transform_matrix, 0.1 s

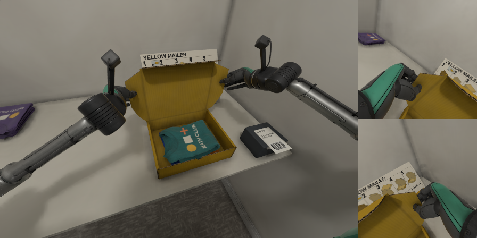R 623 -270 226, 53 63 -56, 76 -65 -2, 0, tips 14 44 122, 20 55 125, 4 60 126, -13 62 121, -27 54 109. L 565 78 229, 72 -51 -47, -57 -82 3, 0, tips 16 -44 121, 20 -56 125, 4 -59 125, -13 -63 123, -28 -55 109. Base. Head -9 34. Camera 153 -13 477, 72 -12 -68, -15 -99 2
right matrix: 0.383 0.758 0.529 0.623 0.416 -0.652 0.634 -0.270 0.825 -0.022 -0.565 0.226; gripper: 0.000; thumb: 0.014 0.044 0.122; index: 0.020 0.055 0.125; middle: 0.004 0.060 0.126; ring: -0.013 0.062 0.121; little: -0.027 0.054 0.109
left matrix: 0.402 -0.568 0.718 0.565 -0.247 -0.823 -0.512 0.078 0.882 0.029 -0.471 0.229; gripper: 0.000; thumb: 0.016 -0.044 0.121; index: 0.020 -0.056 0.125; middle: 0.004 -0.059 0.125; ring: -0.013 -0.063 0.123; little: -0.028 -0.055 0.109
base: 0.000 0.000 0.000
head: -0.149 0.601

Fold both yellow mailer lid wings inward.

right matrix: 0.407 0.716 0.566 0.619 0.392 -0.697 0.600 -0.264 0.825 -0.023 -0.565 0.227; gripper: 0.001; thumb: 0.018 0.059 0.116; index: 0.020 0.045 0.121; middle: 0.005 0.050 0.122; ring: -0.013 0.059 0.120
left matrix: 0.419 -0.509 0.752 0.563 -0.218 -0.860 -0.461 0.071 0.882 0.029 -0.471 0.229; thumb: 0.019 -0.058 0.115; index: 0.020 -0.045 0.120; middle: 0.005 -0.052 0.122; ring: -0.013 -0.058 0.121; little: -0.027 -0.055 0.109
